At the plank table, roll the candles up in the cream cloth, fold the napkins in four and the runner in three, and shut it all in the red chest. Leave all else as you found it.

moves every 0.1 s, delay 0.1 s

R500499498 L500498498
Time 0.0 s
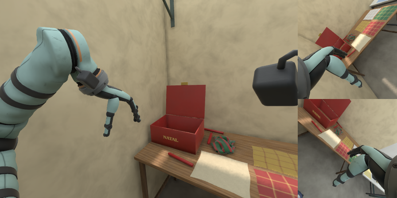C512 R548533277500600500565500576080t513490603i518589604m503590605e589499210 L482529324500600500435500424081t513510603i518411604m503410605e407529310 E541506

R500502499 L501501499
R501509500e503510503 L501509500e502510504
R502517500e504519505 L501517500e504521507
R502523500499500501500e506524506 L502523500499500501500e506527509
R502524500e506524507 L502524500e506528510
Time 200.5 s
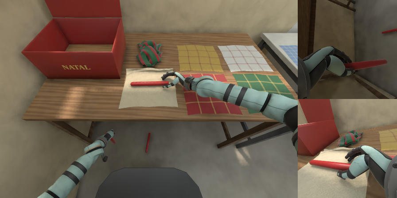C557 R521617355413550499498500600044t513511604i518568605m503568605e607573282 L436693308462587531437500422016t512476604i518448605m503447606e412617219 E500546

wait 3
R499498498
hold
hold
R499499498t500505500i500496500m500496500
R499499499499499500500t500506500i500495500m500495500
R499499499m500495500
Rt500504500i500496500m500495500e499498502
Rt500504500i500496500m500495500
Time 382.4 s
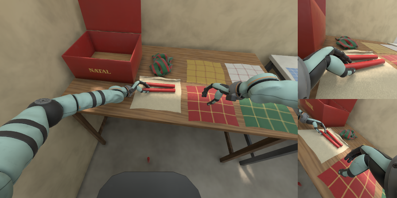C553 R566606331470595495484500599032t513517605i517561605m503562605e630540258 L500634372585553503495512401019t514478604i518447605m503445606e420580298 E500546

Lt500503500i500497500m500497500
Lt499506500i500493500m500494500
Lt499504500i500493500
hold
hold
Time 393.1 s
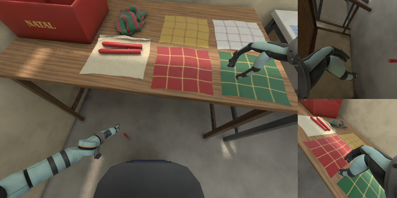C563 R566565310470595496484500599032t513517605i517561605m503562605e630518231 L445682293481588543413506450048t513491604i518431605m504430606e389602223 E500546

Re498519500 L500518499e498524500
Re498520500 L499519500e498524500
Re498521501 L499518500e498524500
R499499499e498523502 L500517500e498524500
Re498524504 L500517500e498524500
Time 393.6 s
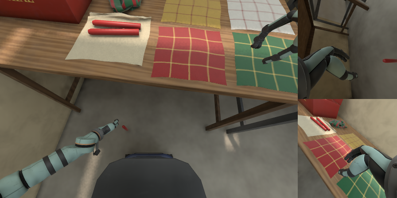C568 R566548300470595496484500599032t513517605i517561605m503562605e629512221 L445676283481588543413506451048t513491604i518431605m504430606e388598213 E500546

Re498525505 L500517499e498523500
Re499525506 L500515500e497522499
R500499499e499525508 L500513500e497522500
Re499522508 L500512500e498519500
Re499518508 L500511500e500516499
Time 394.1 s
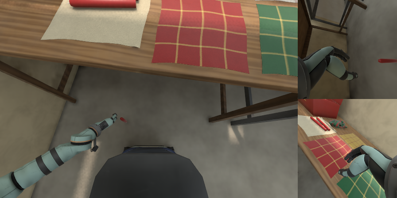C574 R565530290470595496484500599032t513517605i517561605m503562605e627507213 L445667274481588543413506451048t513491604i518431605m504430606e386591203 E500546

R500499499e500514508 L500510500e501514499
Re500512508 L500508499e501512499
Re500510508 L500506500e501510499
R500501500 L500505500e501509499
L500503500501500500500
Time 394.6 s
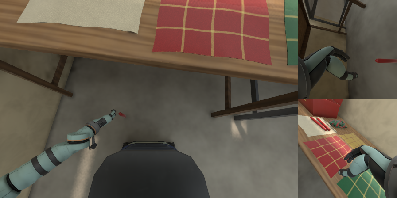C577 R565520286470595496484499599032t513517605i517561605m503562605e627504210 L445663269481588544413506451048t513491604i518431605m504430606e386588197 E500546

hold
hold
R499500499
hold
hold
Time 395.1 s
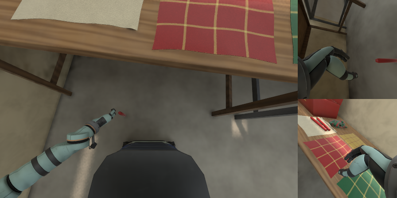C577 R565520285470595496484500599032t513517605i517561605m503562605e627503210 L445663269481588544413507451048t513491604i518431605m504430606e386588196 E500546

hold
L503510498501501501500t500504500i500496500m500497500
L507521497501501502500
L509529497501501503500t500503500
L510534497502501503500
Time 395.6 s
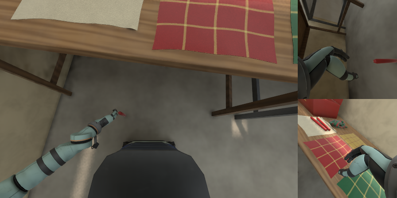C577 R565520285470595496484500599032t513517605i517561605m503562605e627503210 L447669268480587545413505452053t513494604i518428605m504428606e393593195 E500546

L511535496502502503500
L512535495502502503500
L512536496502501504500
L511535496501501504500
L509527496501501502500
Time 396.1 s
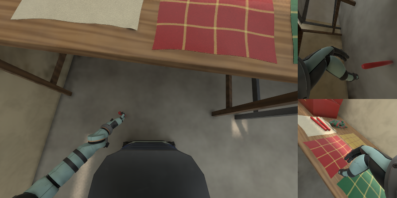C577 R565520285470595496484500599032t513517605i517561605m503562605e627503210 L453690267476583550411501454054t513494604i518427605m504427606e414605191 E500546

L506518496501501501500
L503509497
hold
hold
hold
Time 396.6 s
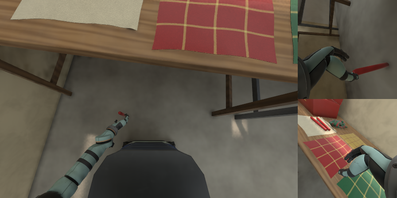C577 R565520285470595496484500599032t513517605i517561605m503562605e627503210 L455697266475582551410501455054t513494604i518427605m504427606e421607190 E500546

L498504503t500495500i500505500m500505500
L496510507i499503500m500502499
L494515509t500497500m500502500
L492518510500500501500t500498500i500501500m500501500
L493518511t500495500i500504500m500503500
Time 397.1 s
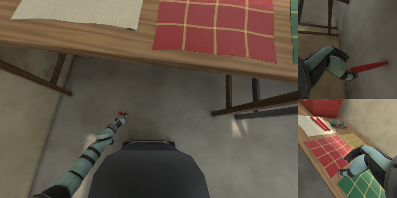C577 R565520285470595496484500599032t513517605i517561605m503562605e627503210 L453704270475582551410500455048t513490604i517430605m504430605e426609196 E500546

L494517511t500499500i500501500m500501500
L495514508499500500500t500495500i500504500m500502500
L497509505t500501500i501500500
L498504503i501500500
Li500499500
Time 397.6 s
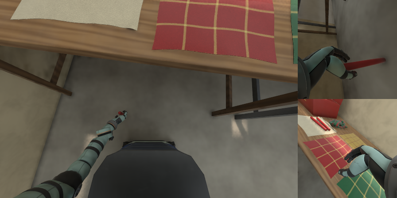C577 R565520285470595496484500599032t513517605i517561605m503562605e627503210 L451711274475583551410500456042t513487604i518433605m504432605e432612204 E500546

hold
hold
Lt500495500i500505500m500505500
hold
Li500505500m500505500
Lt500496500i500505500m500505500
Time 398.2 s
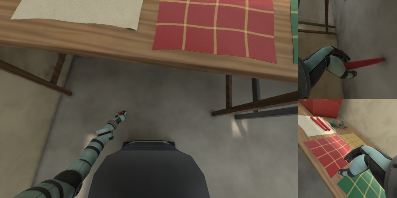C577 R565520285470595496484500599032t513517605i517561605m503562605e627503210 L450711274475583550410499456035t513484604i518437605m504437605e432612204 E500546

Lt500496500i500505500m500505500
Li500505500m500505500
Lt500496500i500505500m500505500
Lt499496500i500505500m500505500
Lt499496500i500505500m500505500
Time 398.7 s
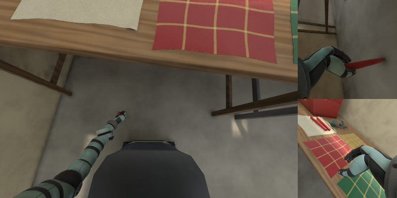C577 R565520285470595495484500599032t513517605i517561605m503562605e627503210 L450711274475583550410499456022t513479605i518444605m504444605e432612204 E500546

Lt500496500i500505500m500505500
Lt500501500i500505500m499500500
Li500505500
Li500506500
Lt500499500i500506500
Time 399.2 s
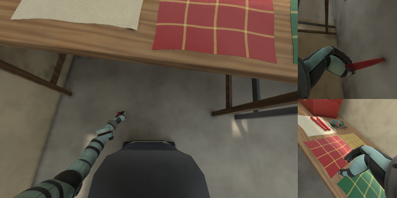C577 R565520285470595495484500599032t513517605i517561605m503562605e627503210 L450711274475583550410499456018t513479605i518451606m503446606e432612204 E500546

Li500506500
Lt500495499i500503499m501502499
Lt501489497i499506497m501505498
Lt500494500i500502500m500506500
Lt500501500m500500501
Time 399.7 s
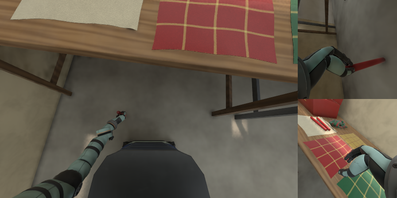C577 R565520285470595495484500599032t513517605i517561605m503562605e627503210 L450711274475583550410499456005t513472603i517459604m504449605e432612204 E500546

Lt500499500i500502500m500499500
Lt501491497i499508497m500502498
Lt500497501i499500500m500505500
Lt499499501i500498501m500504501
Lt500499501m500503501
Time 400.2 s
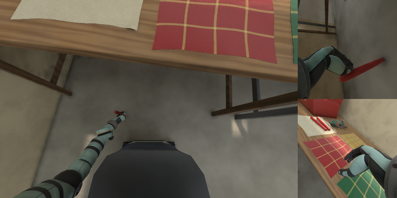C577 R565520285470595495484500599032t513517605i517561605m503562605e627503210 L450711274475583550410499456002t513470604i517459605m504452605e432612204 E500546

Lt500496500m500505500
Lt500496500m500505500
Lt500496500
Lt500495500
Lt500497499i500503499m500501499
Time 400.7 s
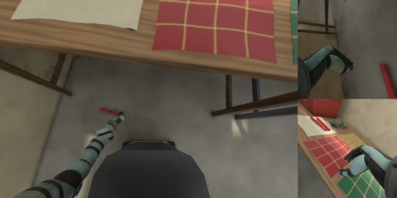C577 R565520285470595495484500599032t513517605i517561605m503562605e627503210 L450711274475583550410499456000t513467605i518458606m504458606e432612205 E500546

Lt501491496i499507497m500503498
Lt501496498i500504498m500502499
Li500503499
hold
hold
hold
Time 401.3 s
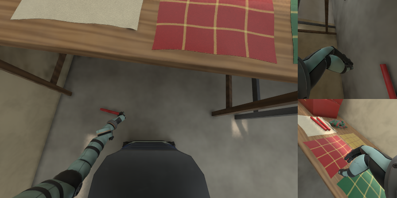C577 R565520285470595495484500599032t513517605i517561605m503562605e627503210 L450711274475583550410499456000t513466604i518458605m503459605e432612205 E500546

hold
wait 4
L497486500499499498500t500499500i499500500m500498501
L493473499499498497500t500508501i501490502m500489502
L492464498498498495500t500518501i501481501m500480501
L491458498497497494500t500521500i501481500m500477500
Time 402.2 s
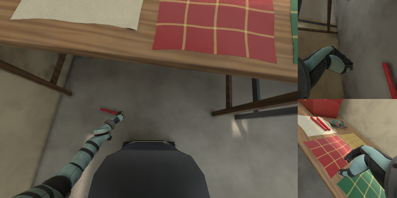C577 R565520285470595496484500599032t513517605i517561605m503562605e627503210 L448701274477585548412502453009t512472605i518451607m503450606e417608200 E500546

L490457496497497493500i499482498m500485499
L490456496497497493500m500491499
L490456496497497493500
L490456497497498493500
L490456498497498493500
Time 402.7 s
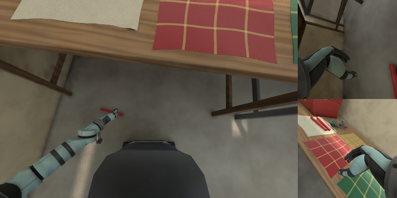C577 R565520285470595495484500599032t513517605i517561605m503562605e627503210 L443677272485590541415509448042t512488604i517434605m503433605e391593201 E500546

L490456497497497494500
L490456497497497494500
L490457498497497494500
L492466499498498495500
L494477499499499496500
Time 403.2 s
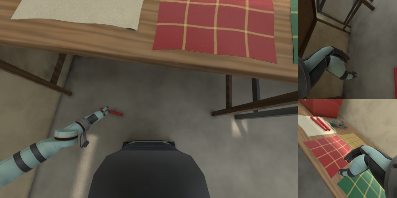C577 R565520285470595495484500599032t513517605i517561605m503562605e627503210 L438655270492593535419514443042t512488604i517433605m503433605e376576202 E500546

L497487499
hold
L500498500
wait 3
R500499499
L500497500
Re500497501 L500494500
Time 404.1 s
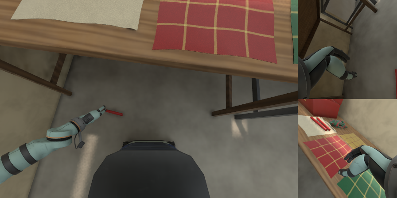C577 R565520285470595495484500599032t513517605i517561605m503562605e627503210 L438652270494594535420516443042t512488604i517433605m503433605e375574202 E500546

R501500499e501493500 L500492500e501495500
Re501490499 L500490499e502494499
R500499499e501488499 L500489499e502492499
Re501487500 L500488500e502490500
Re502485499 L500486500e502488500
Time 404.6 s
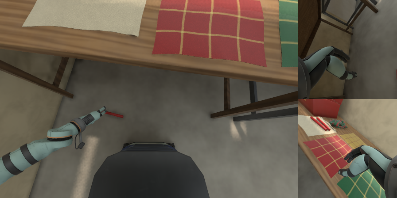C575 R565526289470595495484500599032t513517605i517561605m503562605e628504211 L438654274494594535420516443042t512488604i517433605m503433605e376576205 E500546

Re502483499 L499485499e503486499
Re502481499 L499483499e503485500
R500500499e502480500 L500482499e503484500
Re502480501 L500482500e503483501
Re502479502 L500480500e503481501
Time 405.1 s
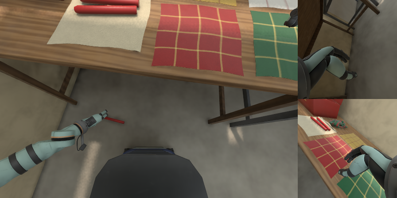C571 R565541296470595495484500599032t513517605i517561605m503562605e628507217 L438659282494594535420516443042t512488604i517433605m503433605e377581211 E500546

Re502479503 L500479499e503479500
Re503479504 L500478499e503479500
Re503480504 L500478499e503478501
Re502481505 L500478499e503478501
Re502483505 L500477499e502478501
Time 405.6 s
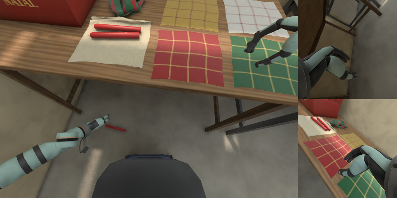C566 R565558306470595495484500599032t513517605i517561605m503562605e630513227 L438665291494594535420516443042t512488604i517433605m503433605e379586219 E500546

Re502485505 L500477500e502478501
Re502486505 L500477500e502478501
Re502486505 L500478499e502478501
Re501487506 L500479499e502479501
R500498499e501488505 L500480499e503479501
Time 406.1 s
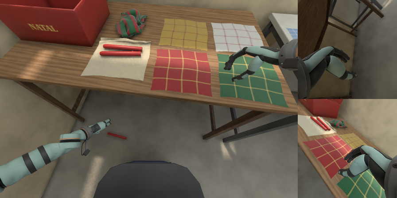C561 R565574315470595495484500599032t513517605i517561605m503562605e631520238 L438669300494594535420516443042t512488604i517433605m503433605e380590227 E500546

Re501489505 L500480499e503479501
R500498499e500489505 L500479499e503479501
Re500489505 L500479499e503479501
R500498499e500490505 L500481499e503479501
Re499490504 L500482499e504480501
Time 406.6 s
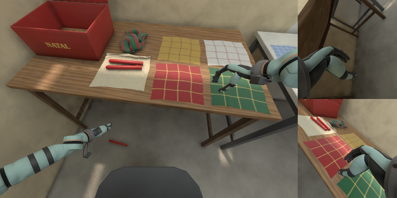C557 R566589323470595495484500599032t513517605i517561605m503562605e631529249 L438673308494594535420516443042t512488604i517433605m503433605e381593235 E500546

Re499491504 L500483499e504481501
R500498499e499492503 L500484499e504482501
Re499493503 L500486499e503485501
Re499495502 L500487499e502487501
R500498499e499496501 L500488499e501489500
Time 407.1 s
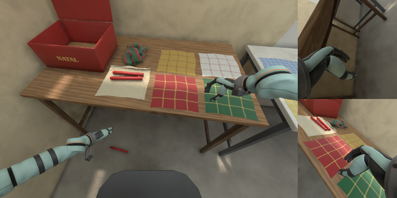C554 R566601329470595495484500599032t513517605i517561605m503562605e630537257 L438678314494594535420516443042t512488604i517433605m503433605e383596241 E500546

R500497499e499496501 L500490499e501491500
Re499497501 L500492499e501493501
L500494499e501495501
L500495499
hold
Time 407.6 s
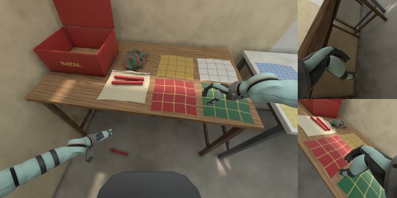C553 R566606332470595495484500599032t513517605i517561605m503562605e630540259 L438679317494594535420516443042t512488604i517433605m503433605e384598244 E500546

hold
hold
R498497500501501501500t500498499i500502500m500502500 L499485500498498497500
R497497502501501503500t500495499i500505500m500505500 L499471500496497494500
R497498504501501504500t500495500i500505500 L499462500496496492500
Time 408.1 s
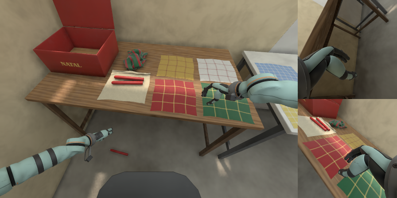C553 R565606332468595496485499599035t512515604i517563605m503564605e630540259 L438672316497595531422517440042t512488604i517433605m503433605e380593244 E500546

R496499505501502504500t500497500 L499456501495495490500
R495499506501502505500 L499453501494495490500
R496499506501502505500 L499453501494495490500
R496499505501502504500 L499453502495495489500
R496498505502502504500 L499452501495496489500
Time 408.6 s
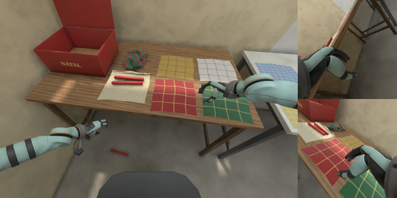C553 R562606336460592499489496599042t512512604i518566605m503567605e630543261 L438648317512597522432524431042t512488604i517433605m503433605e371575246 E500546

R495498506502502505500 L499452501495496489500
R495499506501502505500 L499453501494495490500
R496499505501502505500 L501454503494495489500
R496499505501502505500 L504456506494495488500
R496499505502501504500 L510461511494494488500
